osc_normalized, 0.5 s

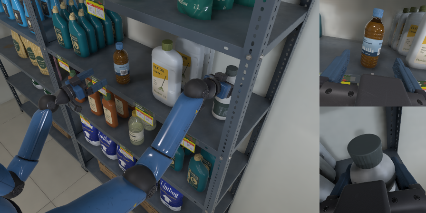R 890 -191 1398, 93 -9 -35, -9 -100 0, 76. L 639 291 1336, 99 -9 9, -9 -100 0, 94. Camera 153 -483 1944, 57 49 -66, 66 -75 0

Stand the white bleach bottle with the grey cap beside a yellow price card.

[0.002, -0.005, 0.107, -0.001, -0.001, 0.000, -0.40, 0.003, -0.002, -0.001, 0.000, 0.000, 0.000, -0.99]
